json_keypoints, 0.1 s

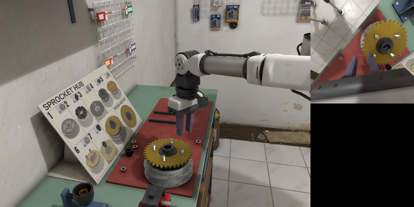R 557 293 131, 4 4 -100, 23 97 5, 30. Base. Camera 193 902 558, 56 -71 -42, -80 -60 -5
{"arm": {"points": [552.1, 288.4, 250.6, 551.4, 268.8, 129.5, 563.0, 317.9, 132.0]}, "base": [0.0, 0.0, 0.000]}

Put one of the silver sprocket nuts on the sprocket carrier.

{"arm": {"points": [550.1, 236.2, 233.9, 560.3, 219.2, 112.9, 563.5, 269.4, 116.6]}}
